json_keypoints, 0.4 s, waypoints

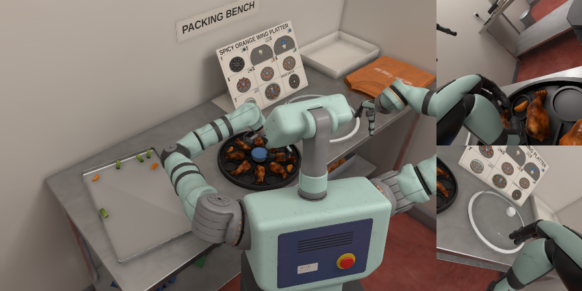R 423 -333 190, 0 0 -100, 100 0 0, 81, tips 13 -10 103, 18 89 104, 3 90 105. L 461 -60 58, -2 -8 -100, 35 93 -8, 12, tips 15 -22 90, 14 -57 91, 5 -36 62. Base. Camera -511 337 1024, 74 -14 -66, -20 -98 -1
{"right": {"points": [423.2, -332.8, 310.5, 372.8, -332.6, 190.5, 473.4, -332.6, 190.4], "thumb": [12.6, -10.3, 103.3], "index": [17.8, 89.0, 104.3], "middle": [3.4, 89.6, 105.3]}, "left": {"points": [463.5, -50.2, 177.4, 466.1, -44.8, 56.5, 455.1, -74.5, 59.1], "thumb": [14.5, -22.2, 90.3], "index": [14.4, -56.8, 91.3], "middle": [5.4, -36.5, 62.1]}, "base": [0.0, 0.0, 0.000]}

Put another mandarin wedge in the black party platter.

{"right": {"points": [423.1, -331.8, 310.8, 372.7, -331.8, 190.9, 473.3, -331.9, 190.8]}, "left": {"points": [480.1, 46.4, 179.9, 477.6, 56.6, 59.3, 487.1, 25.5, 60.8], "thumb": [14.6, -22.0, 90.3], "index": [14.4, -56.8, 91.2], "middle": [5.4, -36.5, 62.3]}}
